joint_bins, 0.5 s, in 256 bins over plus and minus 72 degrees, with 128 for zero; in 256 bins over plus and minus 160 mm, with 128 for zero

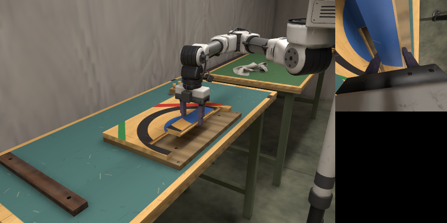R joints 39 90 -89 134 -90 91 5, 547 161 85, 0 -1 -100, -100 1 0, 59. Torso joints 686. Base. Camera 88 917 488, 55 -74 -39, -81 -59 -3

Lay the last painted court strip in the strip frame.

119 124 121 127 120 127 136 114 132 128 128 128
